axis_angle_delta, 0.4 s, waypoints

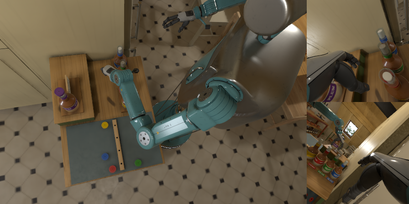R 354 -201 332, 33 34 -88, 62 63 48, 96, tips 15 -12 123, 21 106 124, 4 106 125. L 472 213 233, 0 -2 -100, -99 15 0, 64, tips 15 -7 125, 24 -86 125, 7 -86 125. Base. Camera 165 535 1194, 4 -33 -94, -83 -54 15

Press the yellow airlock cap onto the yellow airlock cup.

right position: 0.0 0.0 0.0; thumb: 0.0 0.0 0.0; index: 0.0 0.0 0.0; middle: 0.0 0.0 0.0
left position: -5.2 11.8 -8.5; rotation: 0.04 0.05 -1.00 8.3; gripper: 6.4; thumb: 0.0 0.0 0.0; index: 0.0 0.0 0.0; middle: 0.0 0.0 0.0
